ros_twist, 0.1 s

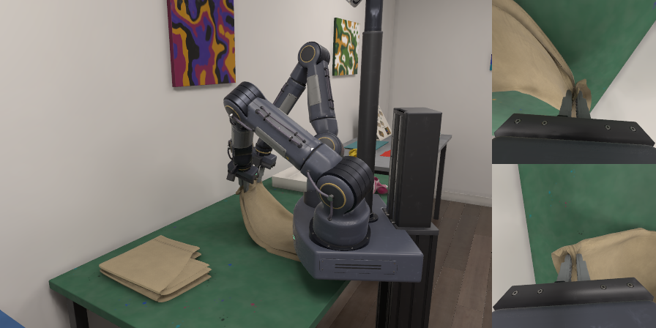R 317 -405 974, 21 -20 -96, -88 39 -28, 9. L 362 -303 966, 3 -52 -85, 88 -40 27, 7. Base. Camera 210 1107 1416, 10 -97 -24, -100 -10 -2

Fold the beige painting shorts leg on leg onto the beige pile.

right_twist: {linear: {x: -0.012, y: 0.008, z: 0.089}, angular: {x: -0.11, y: -0.05, z: 0.01}}
right_gripper: {position: 0.006}
left_twist: {linear: {x: -0.014, y: 0.002, z: 0.086}, angular: {x: -0.05, y: -0.16, z: 0.00}}
left_gripper: {position: 0.006}
cmd_vel: {linear: {x: 0.000, y: 0.000}, angular: {z: 0.00}}
